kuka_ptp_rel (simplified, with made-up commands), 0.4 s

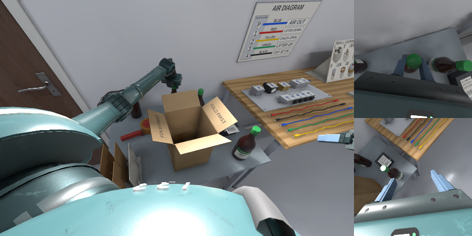R joints 40 58 -27 125 -128 87 39, 493 -280 385, 63 6 -78, 9 -100 0, 91. L joints 57 30 -36 54 -146 66 22, 702 386 258, 54 14 -83, 24 -97 -1, 33. Torso joints 481. Base. Head 29 46. Camera 102 39 690, 61 33 -72, 48 -88 0

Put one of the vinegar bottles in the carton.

R: PTP_REL {A1 9.44, A2 -15.87, A3 -11.30, A4 -10.46, A5 -3.98, A6 7.76, A7 -0.43}
R: GRIP(63.6)
L: PTP_REL {A1 7.22, A2 2.38, A3 0.36, A4 7.55, A5 2.65, A6 12.64, A7 0.69}
L: GRIP(0.0)
